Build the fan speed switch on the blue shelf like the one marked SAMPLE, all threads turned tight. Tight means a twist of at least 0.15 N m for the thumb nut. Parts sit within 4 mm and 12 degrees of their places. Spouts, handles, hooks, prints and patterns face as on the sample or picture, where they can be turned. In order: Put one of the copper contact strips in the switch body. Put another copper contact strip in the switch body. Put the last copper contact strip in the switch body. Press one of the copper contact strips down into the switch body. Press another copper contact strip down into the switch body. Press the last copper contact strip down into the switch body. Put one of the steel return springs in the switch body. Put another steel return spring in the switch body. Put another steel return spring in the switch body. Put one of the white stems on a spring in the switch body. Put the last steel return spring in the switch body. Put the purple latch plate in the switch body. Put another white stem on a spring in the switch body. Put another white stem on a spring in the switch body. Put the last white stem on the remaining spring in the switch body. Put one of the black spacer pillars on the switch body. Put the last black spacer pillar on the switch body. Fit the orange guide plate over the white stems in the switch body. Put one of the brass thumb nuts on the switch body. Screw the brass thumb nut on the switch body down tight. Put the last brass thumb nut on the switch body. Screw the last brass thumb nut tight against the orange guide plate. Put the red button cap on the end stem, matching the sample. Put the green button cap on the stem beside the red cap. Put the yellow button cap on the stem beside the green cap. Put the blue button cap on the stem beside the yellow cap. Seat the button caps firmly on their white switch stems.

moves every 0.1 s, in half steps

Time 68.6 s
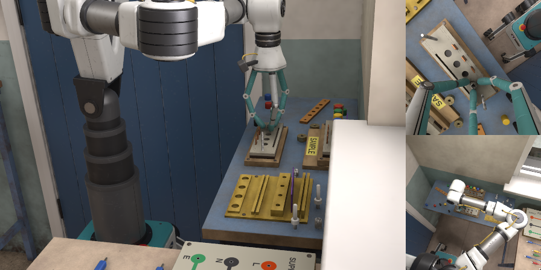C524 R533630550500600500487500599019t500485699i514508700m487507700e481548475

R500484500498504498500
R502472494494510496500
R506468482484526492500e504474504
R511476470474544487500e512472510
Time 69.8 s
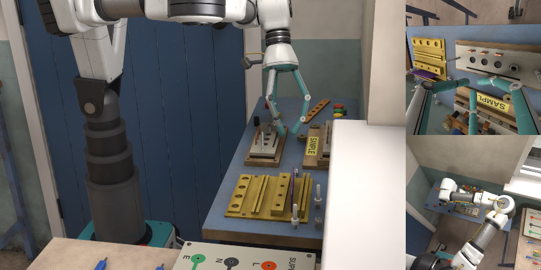C524 R541626530500587450568537563018t500485699i514508700m487507700e494537490

R527506449457574479500e550464583
R527510445457572479500e544486575
R524518439460566481500e535512557
R516526434466556483500
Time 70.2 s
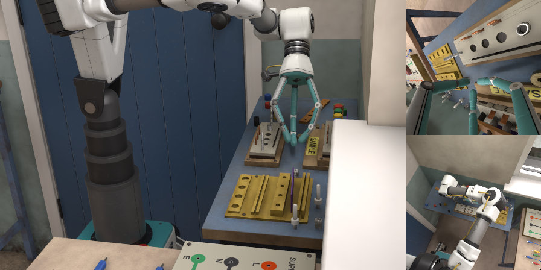C524 R544628520485574434589539523018t500485699i514508700m487507700e502534503

R506532442476538487500
R499530456486522492500
R495520474
R496508488
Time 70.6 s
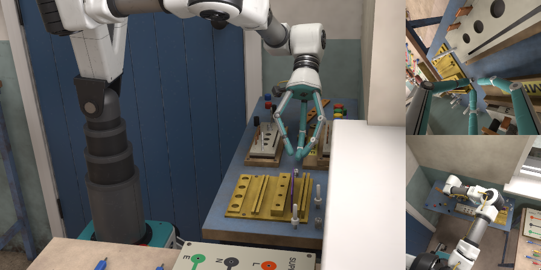C524 R544632513479569431593536508018t500485699i514508700m487507700e503538504

hold
hold
hold
Rt500498500i489494498m498501500
Ri477487490
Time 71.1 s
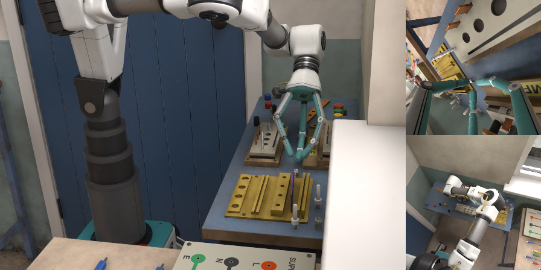C524 R544633512479569431593536508016t500484699i508505699m486508700e503538504

Ri478487490
Ri485491491
Ri491495492
Ri494496492
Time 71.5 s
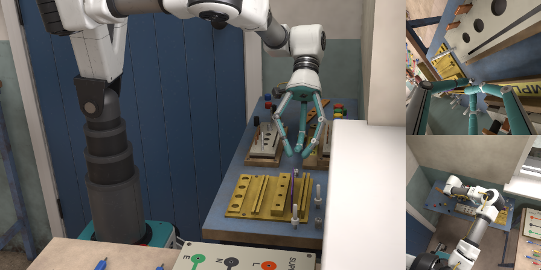C524 R544633512479569431593536508020t500483699i487493686m485509700e503538504

Ri495497492
Ri496498494
hold
hold
R496506494
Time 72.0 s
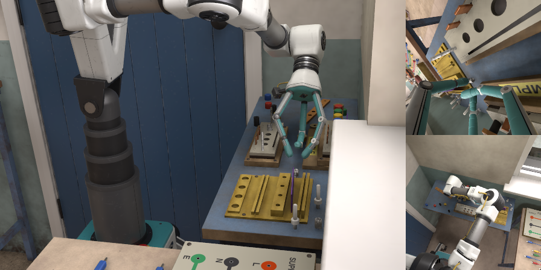C524 R544633512479569431593536508024t500483699i482490679m485509700e503538504

R494516486
R493524478
R491528474
R491526474
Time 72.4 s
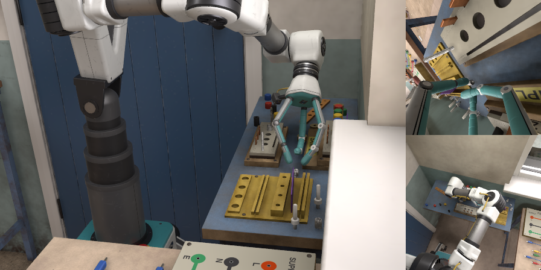C524 R543636509479569431593536508024t500483699i482490679m485509700e502540502

R491524476
R492516484
hold
hold
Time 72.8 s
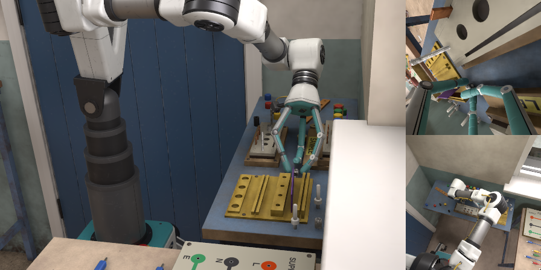C524 R542639506479569431593536508024t500483699i482490679m485509700e501542500

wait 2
Rt500502501m503498500
hold
Rt500503500m503498500
Rt500505500m504498500
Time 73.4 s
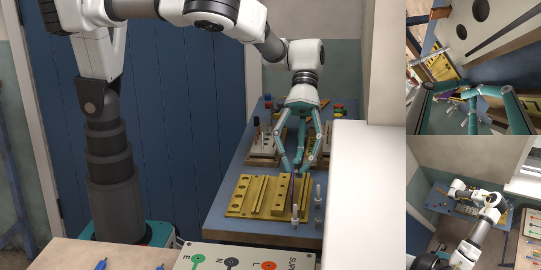C524 R542640506479569431593536508021t500485700i482490679m487507700e501542500

hold
Rt500504499m505498499
Rt500505498m506498498
Rt500506498
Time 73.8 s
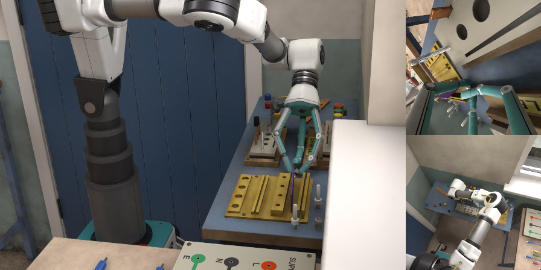C524 R542639506479569431593536508018t500488700i482490679m488507700e501542500

hold
Rm506497498
hold
hold
R500488508510498498500
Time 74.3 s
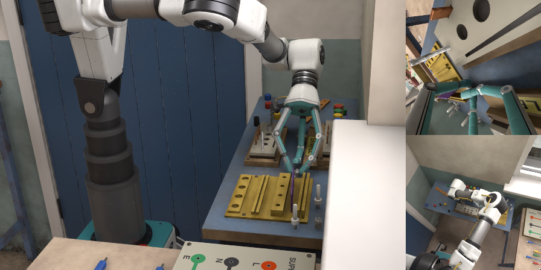C524 R542639506479569431593536508018t500489700i482490679m488507700e501542500

R502478512524498497500
R498470510544496491500e444468423
R494468502562496488500t500499500m502496499e413468390
R490470496576494484500m503493498e383472369
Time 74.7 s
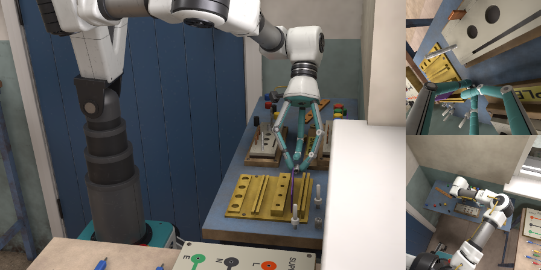C524 R542638508482579441594532514017t500490700i482490679m489509700e494538490

R490472492582494482500t500499500e364490364
R490476488585492480500m504493498
R490480486584492482500t500504499
R490484484582494482500t500506498
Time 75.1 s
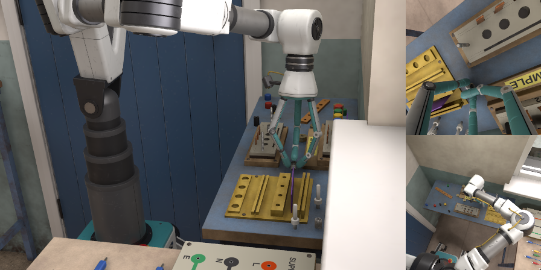C524 R541635509493599487595511529018t500486700i482490679m489505700e473538470

R490488484582494482500
R488492484583494480500
R490494482585494480500
R490496482580494482500e421548468
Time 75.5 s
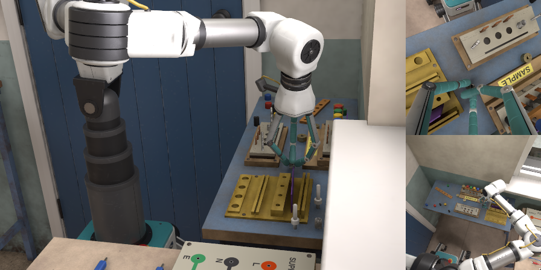C524 R540634509502595532594487532018t500487700i482490679m489506700e453545459

R492500484574494482500e446544481
R494504488560496484500
R496508492546496487500
R496506498530498493500
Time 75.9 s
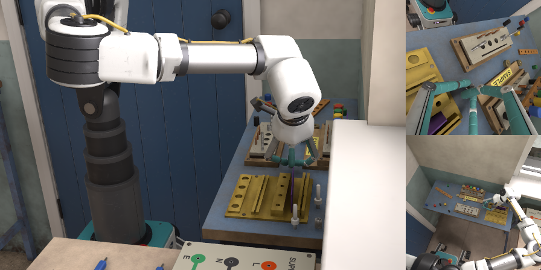C524 R540634509508577564591468526018t500487700i482490679m489506700e446551456

hold
hold
hold
R498498502
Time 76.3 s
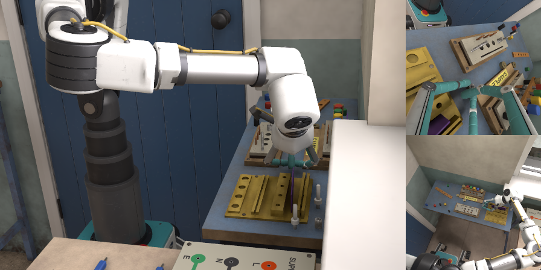C524 R540634509509572569591465524018t500487700i482490679m489506700e445553456

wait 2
R498500502
R498504502
R498506502
R498504504
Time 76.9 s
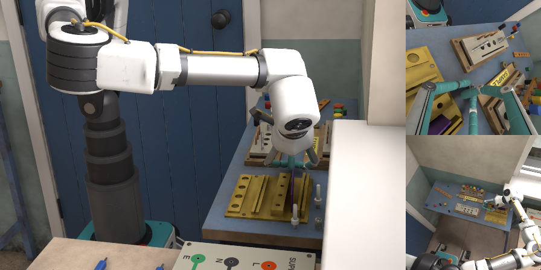C524 R540635509509572569591465525018t500487700i482490679m489506700e445554456

hold
hold
R498498502
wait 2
Rt500498499m498501499
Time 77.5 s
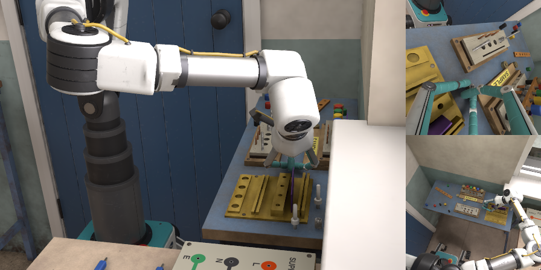C524 R540635509509572569591465525018t500487700i482490679m489506700e446554456

hold
Rt500498499m498501499
Rt500496500m496502500
Rt500497501m498501501
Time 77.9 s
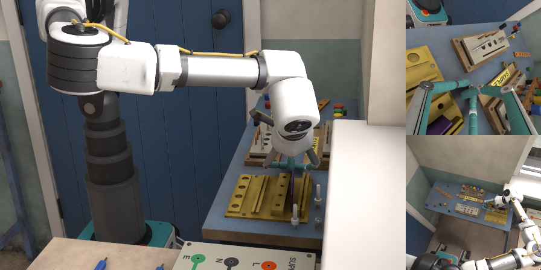C524 R540635509509572569591465525022t500485699i482490679m486507699e445554456

Rm499501501
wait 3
R500482504490498500500
R500468506478496501500
R498458510454492503500
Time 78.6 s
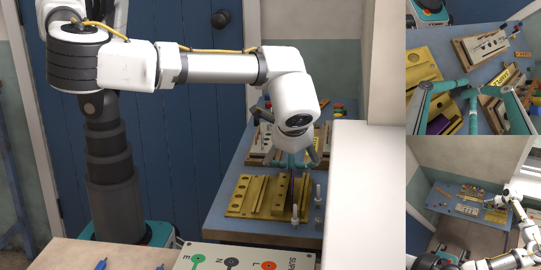C524 R540634509508575566590467527024t500482700i482490679m485508700e445552456

R498462514434488504500
R500468518422486504500e544444515
R502474518420486504500e555444521
R504482514430490502500e555454523
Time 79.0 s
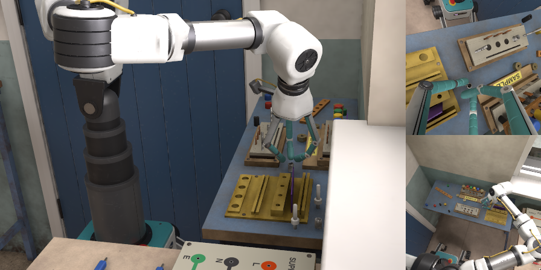C524 R539630509502594535589482543024t500482700i482490679m485508700e451544458

R502488510442492500500e551466523
R500498510454494501500
R500506508462494501500
R500506508474496501500
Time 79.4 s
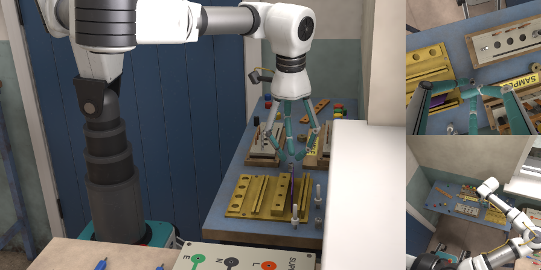C524 R539630508500600506587496550024t500482700i482490679m485508700e459539462

R500504504
hold
hold
hold
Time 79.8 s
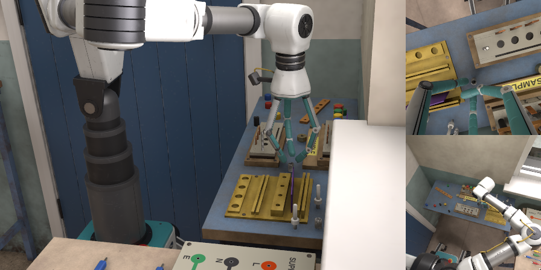C524 R539631508500600500586500550024t500482700i482490679m485508700e461539463

hold
Rt500502500i520511512m502499499
Ri521512513
Ri520512512
Ri513507508
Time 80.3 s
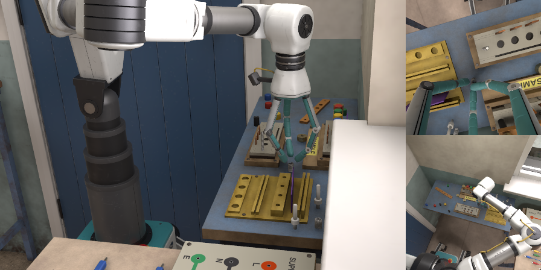C524 R539631508500600500586500551008t500484700i500500690m486507699e461539463

Ri509505506
Ri508504506
hold
hold
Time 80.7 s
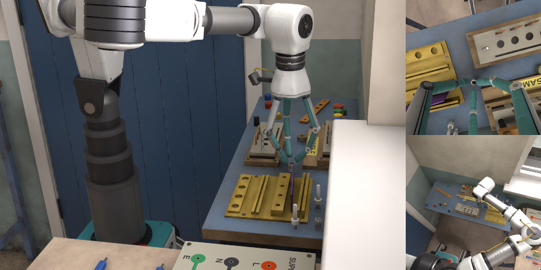C524 R539631508500600500586500551018t500484700i513507700m487507699e461539463

hold
R498508504
R498518504
R498526504
R498526504
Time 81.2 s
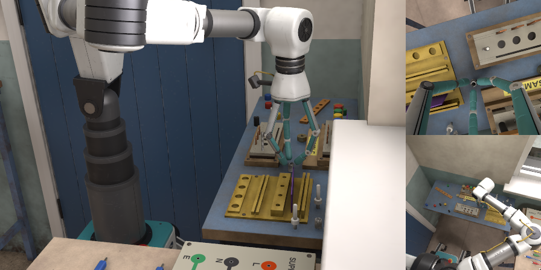C524 R539633508500600500586500551018t500484700i513507700m487507699e462540463

R498518504
hold
hold
hold
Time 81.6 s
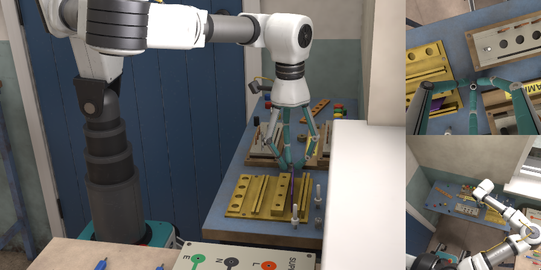C524 R539636508500600500586500551018t500484700i513507700m487507699e462541463

hold
Rt500507500i494497500m506497500
hold
hold
Rt500504499i496498499m504498500
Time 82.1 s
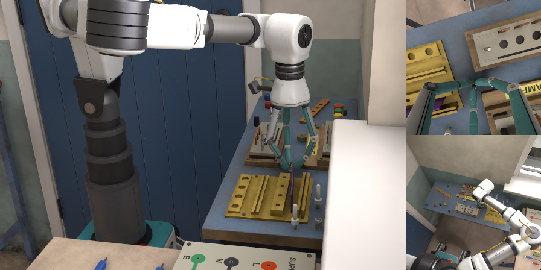C524 R539636508500600500586500551010t500489700i510506700m490506700e462541463

Rt500506499i493496498m507496499
Rt500508498i491495497m509495498
Rt500509498i489494496m510493497
Rt500510497i488493495m512492496
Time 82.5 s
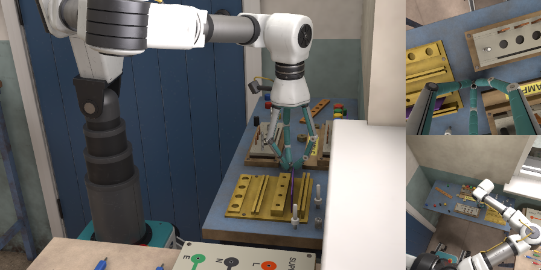C524 R539636508500600500586500551009t500490700i510506700m491506701e462541463

Rt500510496i486491494m513491494
hold
hold
R498482504
